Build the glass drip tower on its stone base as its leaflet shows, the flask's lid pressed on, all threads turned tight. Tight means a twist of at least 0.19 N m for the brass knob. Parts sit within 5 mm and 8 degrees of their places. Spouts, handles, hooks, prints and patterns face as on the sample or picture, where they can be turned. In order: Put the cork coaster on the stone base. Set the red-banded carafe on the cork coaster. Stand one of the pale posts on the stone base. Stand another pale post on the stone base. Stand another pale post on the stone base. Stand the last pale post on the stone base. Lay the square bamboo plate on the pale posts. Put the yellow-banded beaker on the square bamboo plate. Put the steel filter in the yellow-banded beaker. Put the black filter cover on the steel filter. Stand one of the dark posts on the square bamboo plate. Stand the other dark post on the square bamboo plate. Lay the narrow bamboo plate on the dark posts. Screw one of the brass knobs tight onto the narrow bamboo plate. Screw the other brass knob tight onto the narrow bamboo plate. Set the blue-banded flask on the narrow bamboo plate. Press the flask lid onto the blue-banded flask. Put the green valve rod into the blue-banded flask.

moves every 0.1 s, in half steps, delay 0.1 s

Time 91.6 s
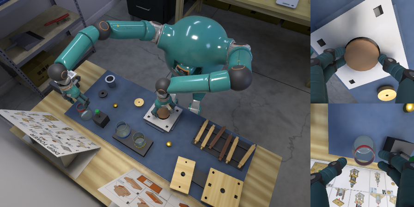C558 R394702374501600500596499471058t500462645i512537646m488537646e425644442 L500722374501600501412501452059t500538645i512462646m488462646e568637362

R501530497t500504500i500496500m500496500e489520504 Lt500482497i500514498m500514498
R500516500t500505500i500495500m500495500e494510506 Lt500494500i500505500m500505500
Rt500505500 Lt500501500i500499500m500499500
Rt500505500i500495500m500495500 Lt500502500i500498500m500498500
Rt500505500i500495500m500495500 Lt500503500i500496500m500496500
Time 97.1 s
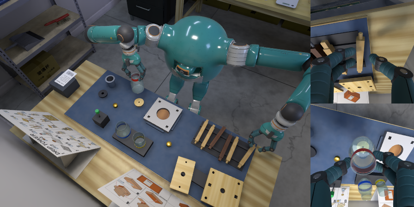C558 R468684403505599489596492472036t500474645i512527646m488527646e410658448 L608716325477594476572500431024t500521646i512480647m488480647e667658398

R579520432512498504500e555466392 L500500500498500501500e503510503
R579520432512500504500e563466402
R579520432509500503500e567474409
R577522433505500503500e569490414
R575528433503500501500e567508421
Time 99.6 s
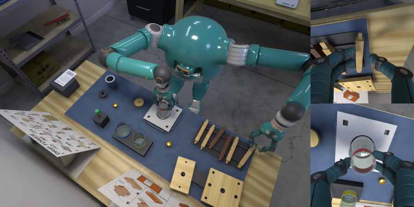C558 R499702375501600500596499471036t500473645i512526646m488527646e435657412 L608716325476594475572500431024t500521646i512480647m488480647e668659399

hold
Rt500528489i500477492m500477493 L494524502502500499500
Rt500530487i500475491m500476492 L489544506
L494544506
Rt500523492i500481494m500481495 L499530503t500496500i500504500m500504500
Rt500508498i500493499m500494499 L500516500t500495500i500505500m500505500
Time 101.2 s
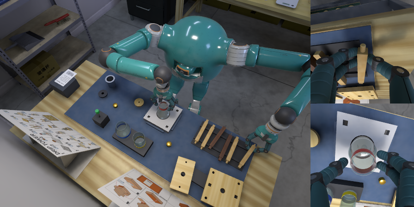C558 R499702375501600500596499471054t500464645i512535646m488535646e435657412 L607725326477594476572500431011t500515645i512486646m488486646e667659397

R498468501500496500500 L498468501501498502500
R485454501499478498500 L487448504506492506500
R470446504498458494500 L470432510513486513500
R454450507496448493500 L443438519519478519500
R444458508496444493500t500495500i500504500m500504500e461496540 L420456526526472523500
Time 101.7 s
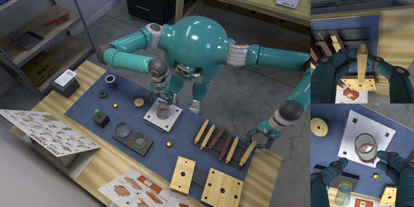C558 R493690375505600499600495498054t500464645i512535646m488535646e431654416 L600711329471594481579513440011t500515645i512486646m488486646e666657396

R437464508496442493500t500487500i500513500m500513500e460480551 L409468530530470526500
R437466506496442493500t500479500i500521500m500521500e464482550 L407474530531468525500
R437468508494442494500t500481500i500519500m500520500 L407478530533468523500
R435470508492442494500i500513500m500513500 L405480531535470522500
R434470509491442492500e471498545 L405480531536472520500
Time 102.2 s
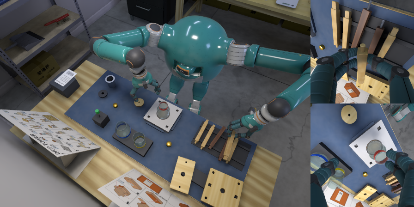C558 R475681378513599498585490551096t500443645i512556647m488556647e421653429 L573704337453588498586545474011t500515645i512486646m488486646e658651386

R434472509491444492500t500498500e474490549 L407480530537472517500
R434474509490444495500e478496543 L407480530539472517500e458472463
R434476509488442496500e480504534 L407480530539472517500e455470466
R434478509487442494500e483498537 L407480530538474515500
R434482509487444494500e485492538 L405480531540476514500
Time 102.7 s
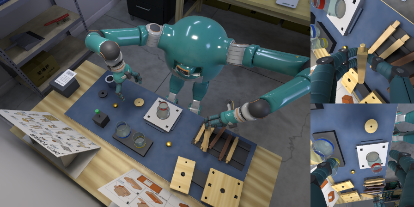C558 R457674380521598497545493589100t500441645i512558647m488558647e414652441 L547698346439578514580558516011t500515645i512486646m488486646e646644376

R437498508486446496500 L405480531544476513500
R447514507486452496500 L405480531544478511500
R470514504493470498500 L407482530543480509500
L407482530545480508500
L407482532546482506500e431486470
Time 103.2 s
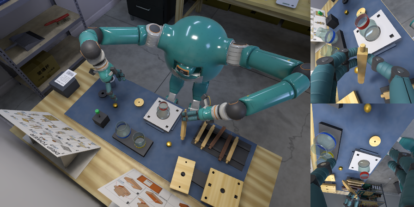C558 R446675382526597497513500599100t500441645i512558647m488558647e412654446 L520692355428563530567549555011t500515645i512486646m488486646e630640365

L406482533547482503500e422478475
L403482532547484503500e417480479
L405486531547486503500e414484482
L405490531547488502500e410492483
L407496530547490502500e414508482
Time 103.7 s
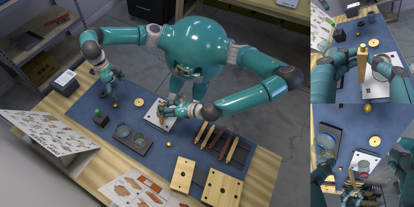C558 R447675382525597497513500599100t500441645i512558647m488558647e412654446 L494688365422545544557519580011t500515645i512486646m488486646e606635359

L428516524540492500500t500471484m500524488e431520483
L451532516530494501500e448528483
L475524508517496501500e475522489
hold
hold
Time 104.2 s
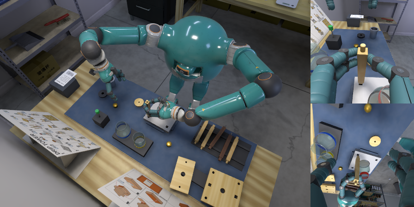C558 R447675382525597497513500599100t500441645i512558647m488558647e412654446 L482692368420534550553499585011t500515645i512486646m488486646e594640356

hold
L501502502498498501500
L499504504496496501500
L499508504
L501512502498498501500
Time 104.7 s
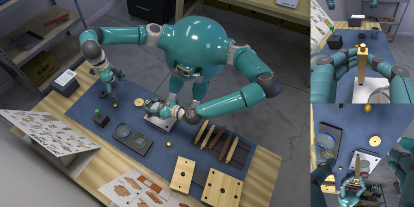C558 R447675382525597497513500599100t500441645i512558647m488558647e412654446 L482693369419534548551501586011t500515645i512486646m488486646e595641356

hold
hold
L500500500
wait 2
L497504499501500497500
L497506499
L498510501
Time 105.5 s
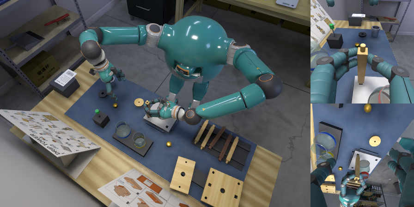C558 R447675382525597497513500599100t500441645i512558647m488558647e412654446 L481694369419535547551500586011t500515645i512486646m488486646e594641356

L500512500
L500508500
hold
hold
L500502500
L500506500500502500500
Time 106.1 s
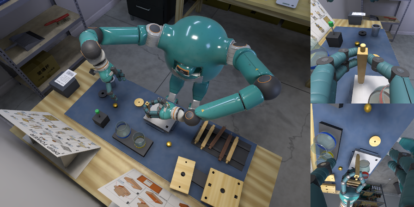C558 R447675382525597497513500599100t500441645i512558647m488558647e412654446 L481696369419535547551500586011t500515645i512486646m488486646e594642355

L500510500
L500512500
L501514502
L500514500
L500514500
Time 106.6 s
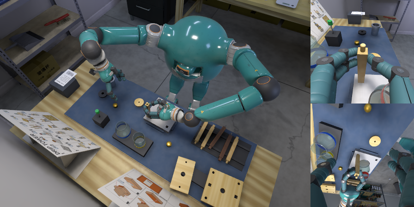C558 R447675382525597497513500599100t500441645i512558647m488558647e412654446 L481699369419535548551500586011t500515645i512486646m488486646e594644354

L500514500
L500516500
L500520500
L500524500
L499500498500500500500
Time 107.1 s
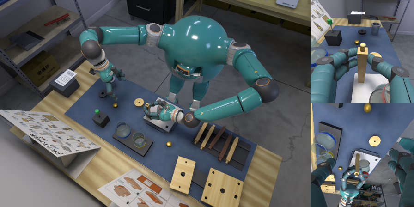C558 R447675382525597497513500599100t500441645i512558647m488558647e412654446 L481700369419534548551501586011t500515645i512486646m488486646e594646354

L500500500499500498500
hold
hold
hold
hold
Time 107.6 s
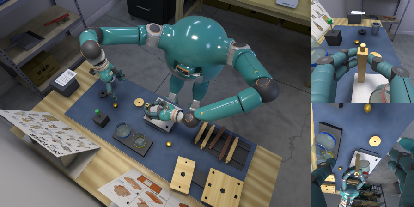C558 R447675382525597497513500599100t500441645i512558647m488558647e412654446 L481699369419534548551501586011t500515645i512486646m488486646e594645354

Lt500473485i500521490m500521490
Lt500487495i500510497m500510497
L502502499t500501500i500499500m500499500
Lt500502500i500498500m500498500
Lt500503500i500497500m500497500
Lt500503500i500497500m500497500
Lt500505500i500495500m500495500
Lt500504500
